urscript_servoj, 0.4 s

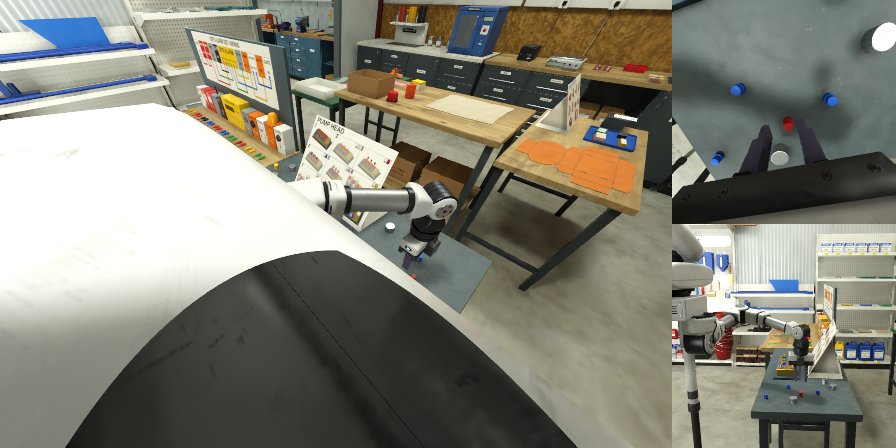R joints -85 100 95 117 84 81 58, 631 195 80, 1 1 -100, 100 1 1, 34. Torso joints 667. Base. Head 48 46. Camera 224 60 610, 47 52 -71, 75 -67 0
servoj([-1.4781, 1.7423, 1.6591, 2.0476, 1.4671, 1.4132, 1.0102])
rq_move(177)
set_torso([0.667])
set_base([0.000, 0.000, 0.0000])
set_head([0.8422, 0.7967])

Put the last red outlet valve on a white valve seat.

servoj([-1.4282, 1.7167, 1.7026, 2.0712, 1.5112, 1.3820, 0.9373])
set_base([0.000, 0.000, 0.0002])
